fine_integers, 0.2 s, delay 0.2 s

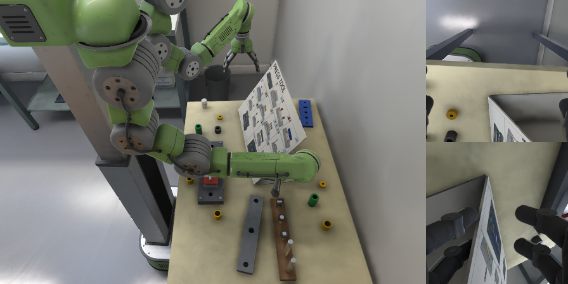R 390 -81 80, -38 45 -81, -91 -4 41, 35, tips 18 -26 146, 18 25 146, -18 25 146, -18 -26 147. L 315 428 162, 0 0 -100, 100 8 0, 126, tips 18 74 147, 18 -74 147, -18 -74 147, -18 74 147. Base. Camera 298 -644 927, -8 63 -77, 100 7 -5
38992,-8118,7967,-20286,21522,9624,3474,1823,-2550,14615,1842,2523,14639,-1842,2499,14633,-1842,-2582,14680,31515,42779,16157,21280,23053,-28,12610,1842,7400,14658,1842,-7407,14654,-1842,-7406,14654,-1842,7407,14654,0,0,0

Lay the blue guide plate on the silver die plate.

38478,-8112,7906,-20213,21559,9610,3449,1823,-2558,14613,1842,2533,14633,-1842,2508,14628,-1842,-2499,14601,31531,42807,16142,21280,23054,-29,12610,1842,7401,14657,1842,-7408,14653,-1842,-7408,14653,-1842,7409,14653,4,4,-1
